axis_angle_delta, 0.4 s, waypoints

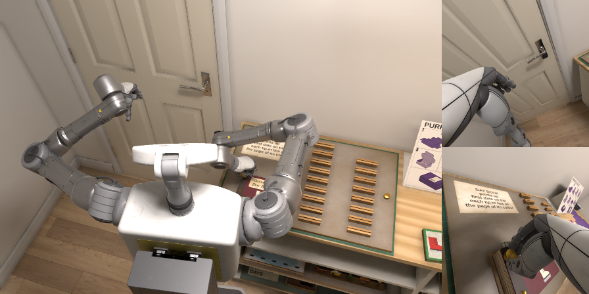R 516 -103 93, 0 0 -100, 54 -84 0, 16, tips 16 34 133, 26 67 136, 7 64 134, -11 45 62. L 585 337 397, 0 0 -100, -100 0 0, 104, tips 9 10 133, 25 -112 135, 7 -113 135, -11 -113 131. Base. Camera -467 -243 1523, 61 14 -78, 15 -99 -6

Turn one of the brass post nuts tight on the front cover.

right position: 0.2 0.2 -0.1; rotation: 0.00 -0.01 -1.00 50.9; gripper: 0.1; thumb: 0.0 1.4 -0.4; index: -0.2 -0.9 -0.3; middle: 0.0 -0.3 -0.2; ring: -0.1 0.1 -0.2
left position: 0.0 0.0 0.0
base: 0.0 0.0 0.0
